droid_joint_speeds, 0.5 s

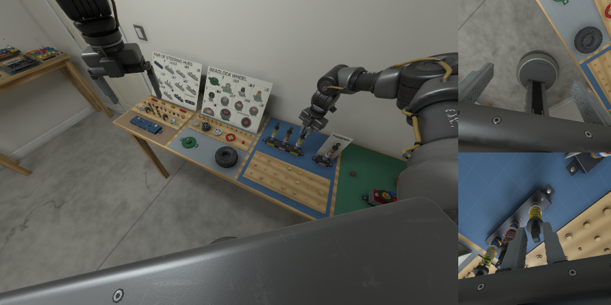R joints 96 47 -125 72 -62 13 6, 562 -492 148, 0 0 -100, -94 -35 0, 24. L joints 129 16 -116 87 -78 38 156, 550 169 460, 0 0 -100, 0 -100 0, 110. Torso joints 902. Base. Camera 122 -14 722, 57 -11 -82, -20 -98 0

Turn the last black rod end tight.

[0.06, 0.01, -0.01, 0.03, -0.04, 0.01, -0.33, 0.79, 0.00, 0.00, 0.00, 0.00, 0.00, 0.00, 0.00, 0.00, -0.001, 0.000, 0.000, 0.000]
